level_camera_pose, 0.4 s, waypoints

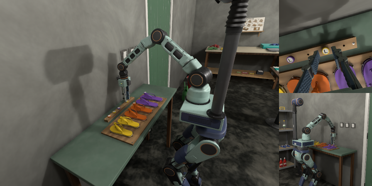R -143 566 1075, 1 100 -1, 47 0 88, 39. Base. Camera 612, -2 44 90, 100 6 0
R464642519501600499547500588039 B500500500

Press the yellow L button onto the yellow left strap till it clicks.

R464642519500600499547500588039
